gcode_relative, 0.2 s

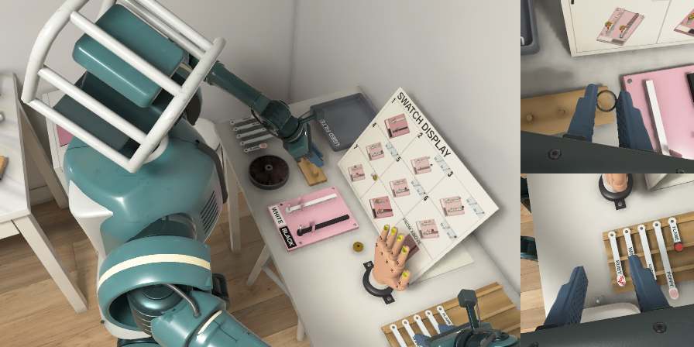R 535 -251 973, -12 52 -84, 98 22 0, 44. L 439 305 877, 58 -9 -81, -15 -99 0, 21. Base. Camera 147 -567 1930, 9 62 -78, 99 -14 0

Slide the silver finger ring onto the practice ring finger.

T2 G91 G1 X8.4 Y-32.2 Z25.3 A0.0 B-0.1 C-6.8 S0.0
